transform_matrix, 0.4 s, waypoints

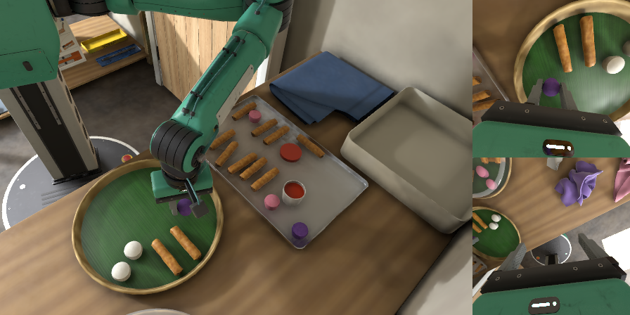R 568 -107 1052, 0 0 -100, 0 -100 0, 110. L 534 312 827, -1 0 -100, -12 -99 0, 35. Base. Camera 889 240 1475, -54 28 -79, 38 92 6
right matrix: 1.000 0.000 -0.002 0.568 0.000 -1.000 -0.001 -0.107 -0.002 0.001 -1.000 1.052; gripper: 0.110
left matrix: 0.992 -0.123 -0.005 0.534 -0.123 -0.992 -0.003 0.312 -0.005 0.004 -1.000 0.827; gripper: 0.035
base: 0.000 0.000 0.000

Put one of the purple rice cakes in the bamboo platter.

right matrix: 1.000 0.000 -0.001 0.568 0.000 -1.000 -0.001 -0.107 -0.001 0.001 -1.000 1.053
left matrix: 0.994 -0.111 0.001 0.533 -0.111 -0.994 -0.013 0.312 0.003 0.012 -1.000 0.814; gripper: 0.034
base: 0.000 0.000 -0.001
